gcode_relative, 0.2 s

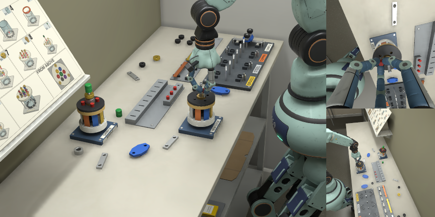R 328 17 162, 0 0 -100, 28 -96 0, 7, tips 0 -10 146, 11 6 145, -10 6 146. Base. Camera 636 1422 977, -10 -84 -52, -99 15 -4

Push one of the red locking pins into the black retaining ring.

G91 G1 X-0.6 Y0.7 Z-3.7 A0.0 B0.0 C0.0 S0.0
